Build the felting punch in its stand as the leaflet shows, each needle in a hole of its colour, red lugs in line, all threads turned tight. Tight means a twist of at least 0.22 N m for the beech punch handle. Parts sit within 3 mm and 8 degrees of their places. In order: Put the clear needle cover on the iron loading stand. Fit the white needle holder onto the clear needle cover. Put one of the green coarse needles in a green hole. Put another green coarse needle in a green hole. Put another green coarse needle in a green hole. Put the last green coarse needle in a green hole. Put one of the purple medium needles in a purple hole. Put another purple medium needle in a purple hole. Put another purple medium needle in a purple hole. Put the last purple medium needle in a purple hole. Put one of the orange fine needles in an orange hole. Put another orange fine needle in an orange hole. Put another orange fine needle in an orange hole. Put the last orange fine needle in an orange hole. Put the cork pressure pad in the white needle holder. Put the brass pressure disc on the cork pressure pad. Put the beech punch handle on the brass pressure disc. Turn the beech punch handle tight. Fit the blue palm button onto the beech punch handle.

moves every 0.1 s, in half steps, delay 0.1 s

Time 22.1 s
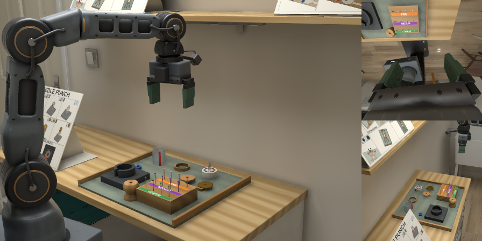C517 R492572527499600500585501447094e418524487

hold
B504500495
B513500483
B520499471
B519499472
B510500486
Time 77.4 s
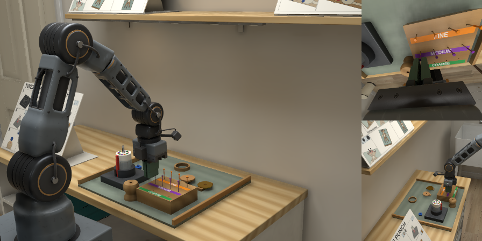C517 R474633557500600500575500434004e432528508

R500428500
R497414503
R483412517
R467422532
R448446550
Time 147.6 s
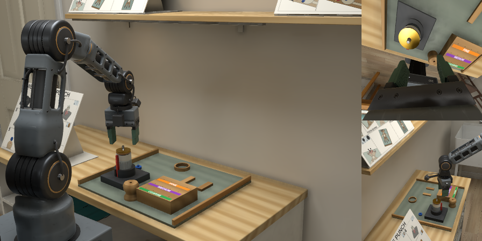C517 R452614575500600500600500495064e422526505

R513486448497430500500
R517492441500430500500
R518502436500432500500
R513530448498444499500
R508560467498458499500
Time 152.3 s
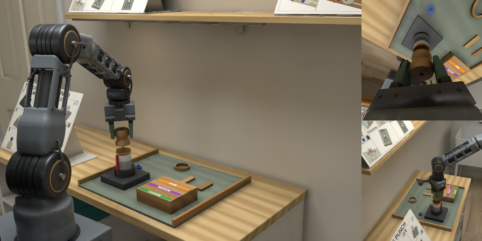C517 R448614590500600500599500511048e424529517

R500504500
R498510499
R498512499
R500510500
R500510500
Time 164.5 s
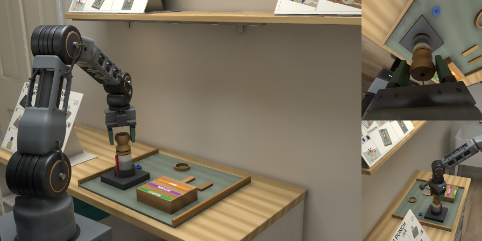C517 R448619590500600500589500546059e425530518

R500500500500382500500
R500500500498380499500
R500500500498382499500
R500500500500384500500
R501500498500382500500
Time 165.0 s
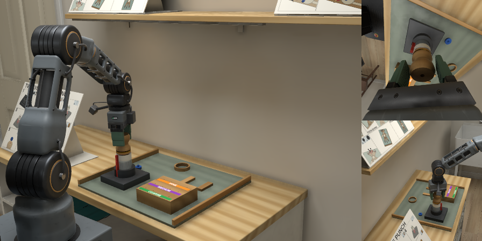C517 R448619590500600500497500600059e425530518

R501500498500384500500
R500500500498382499500
R500500500498390499486
R500500500500428500500
R500498500500468500500
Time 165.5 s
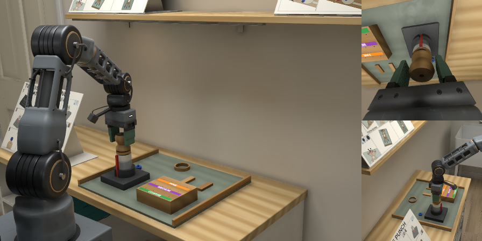C517 R448619590500600500416500554059e425530518

hold
hold
R500500500500500500493
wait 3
R500500500502550501500
R500500500502600501500
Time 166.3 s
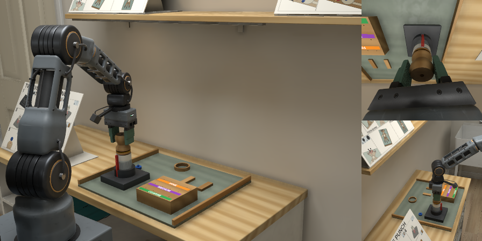C517 R448619590500600500416500554048e425530518

R502500501500618500500
R500500500500618500500
R500500500501618498500
R500500500501618498500
R500500500502618501500
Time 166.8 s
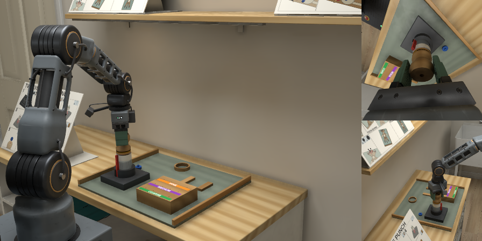C517 R448619590500600500511500599048e425530518

R501500498502618501500
R501500498502616501500
R501502498500618500500
R500502500500620500500
R500502500500618500500
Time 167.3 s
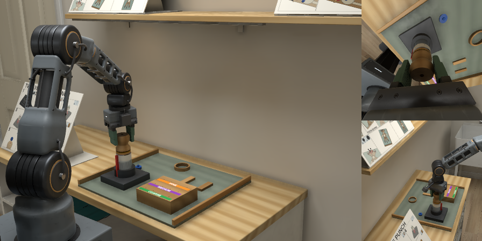C517 R448619590500600500595500533048e425530518

R500502500502616501500
R500502497502618501500
R498502499502618501500
R500502500502618501500
R500502500499616502500
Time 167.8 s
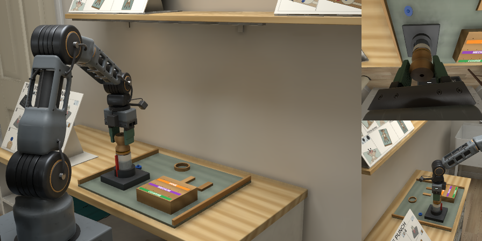C517 R448619590500600500571500430048e425530518

R500502500500620503500
R498502499502618501500
R498502499502620501500
R498502499500618500500
R500502500500618500500
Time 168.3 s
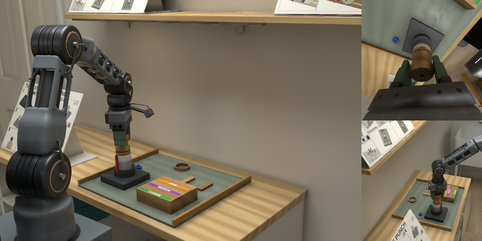C517 R448619590500600500467500406048e425530518

R500502500502618501500
R500502500502618501500
R499502502502618501500
R499502502500610500510
R500500500500572500500
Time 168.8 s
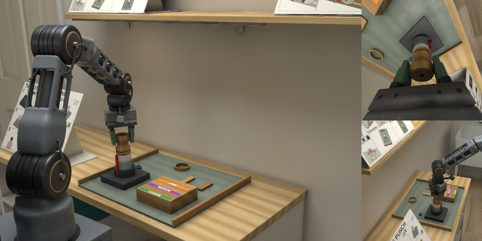C517 R448619590500600500401500488048e425530518

R500500500500530500500
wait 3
R500500500
hold
hold
R500500500500454500500
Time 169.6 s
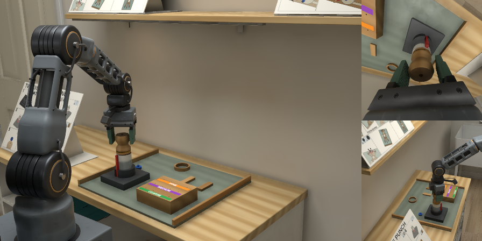C517 R448619590500600500401500511058e425530518

R500500500500408500500
R500500500500392500500
R500500500500392500500
R500500500498392499500
R500500500498392499500
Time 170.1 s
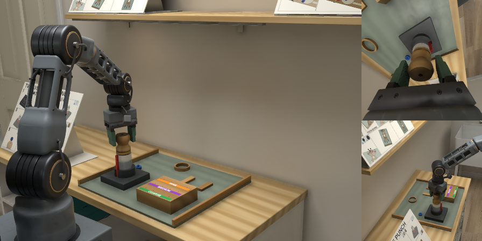C517 R448619590500600500420500440058e425530518

R500500500498390499500
R500500500500390500500
R500500500500390500500
R501500498498390499500
R500500500498390499500
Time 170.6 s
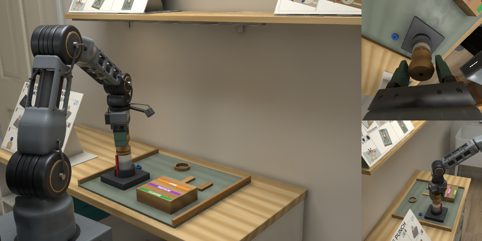C517 R448619590500600500522500403058e425530518

R500500500498392499500
R500500500498390499500
R500500500500390500500
R500500500500392500500
R500500500498390499500
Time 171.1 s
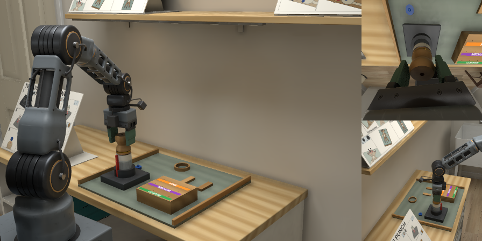C517 R448619590500600500595500470058e425530518

R500500500498390499500
R500500500498390499500
R501500498498390499500
R500500500500392500500
R500500500500392500500
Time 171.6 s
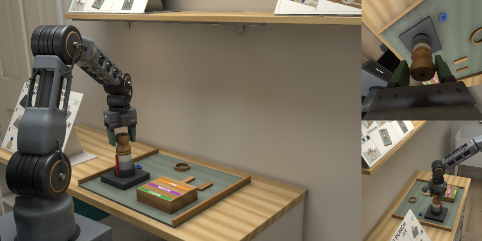C517 R448619590500600500574500567058e425530518

R500500500498390499500
R500500500498390499500
R500500500500390500500
R500498500500390500500
R500498500498390499500
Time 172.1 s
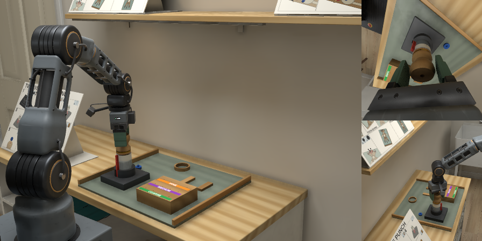C517 R448619590500600500479500598058e425530518

R500500500498390499500
R500500500500398500486
R500500500500434500500
R500500500500470500500
hold
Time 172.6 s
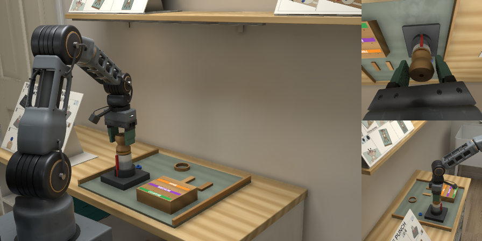C517 R448619590500600500414500551058e425530519

hold
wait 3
R500500500500500500494
hold
hold
R500500500500546500500
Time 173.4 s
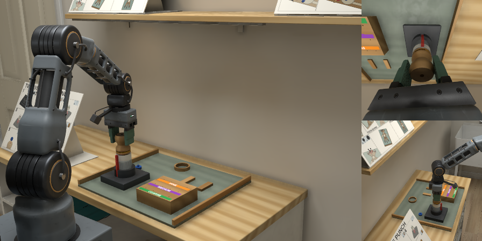C517 R448619590500600500413500550048e425530518

R500500500500592500500
R500500500500608500500
R501500498500610500500
R501500498500610500500
R501500498500610500500
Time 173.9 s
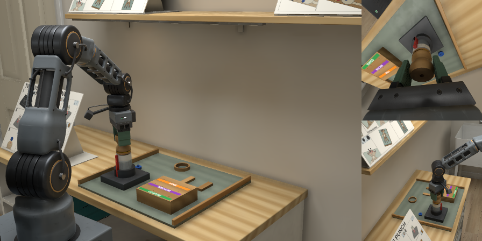C517 R448619590500600500481500598048e425530518

R500500500500610500500
R500500500500610500500
R501500498502608501500
R500500497502608501500
R500500497500610503500
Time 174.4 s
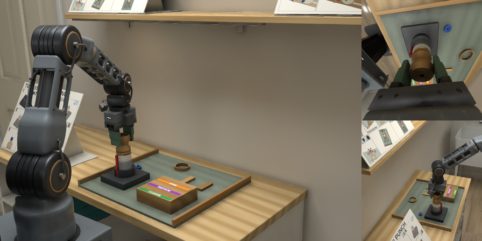C517 R448619590500600501576499565048e425530518

R500500500499610502500
R498500499499610502500
R498500499502608501500
R498500499502610501500
R500502500500610503500
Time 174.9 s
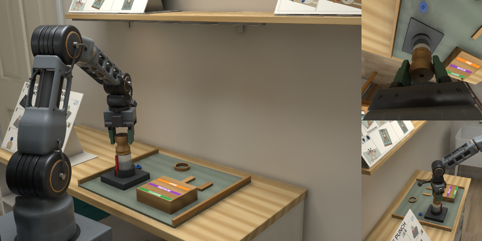C517 R448619590501600500595500468048e425530518

R500502500500610503500
R500502500502610501500
R500502500502610501500
R500502500502610501500
R500502500500612500500
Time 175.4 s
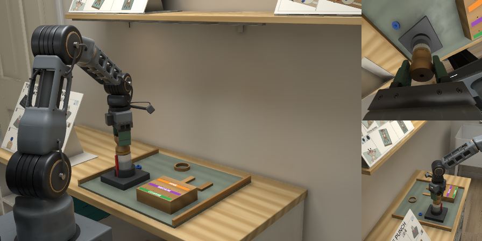C517 R448619590500600500520500402048e425530519

R500502500500610500500
R500500500502608501500
R500500500503610500500
R499500502500608500500
R499500502500610500500
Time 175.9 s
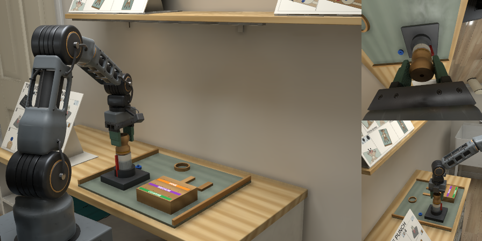C517 R448619590500600500426500433048e425530519

R500500500500610500500
R500500500502602501510
R500500500500566500500
R500500500500528500500
R500500500500508500500
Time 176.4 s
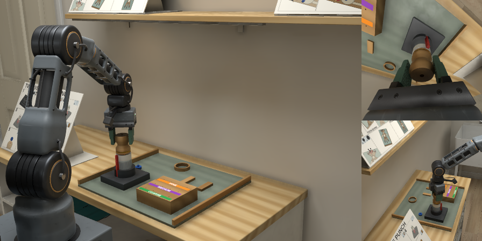C517 R448620590500600500400500509053e425530519

hold
hold
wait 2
R500500500500450500500
R500500500500400500500
R500500500498386499500
